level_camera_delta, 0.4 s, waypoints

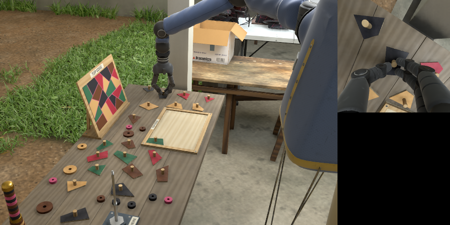R -32 933 1956, 0 100 0, 99 -1 17, 8, tips 0 -16 176, 15 15 178, -15 14 178. Base. Camera 966, 0 48 88, 100 0 0

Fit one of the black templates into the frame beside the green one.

R500473498500500500497t500502499i500497499m500500500 B500500500
